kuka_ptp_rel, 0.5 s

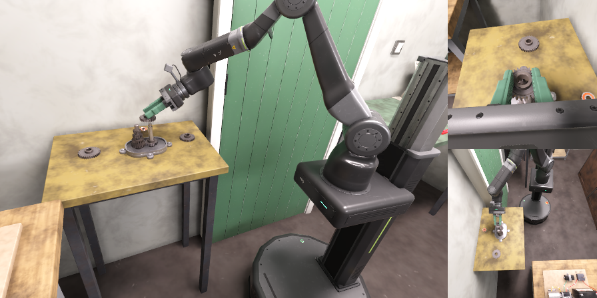R joints 37 47 69 71 37 87, 679 -330 148, 84 9 -53, 10 -99 0, 26. Torso joints 471. Base. Camera 697 499 508, -30 -80 -52, -95 30 9

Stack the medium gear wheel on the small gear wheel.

PTP_REL {A1 0.47, A2 0.12, A3 0.73, A4 1.05, A5 -0.55, A6 -1.11}
GRIP(0.0)
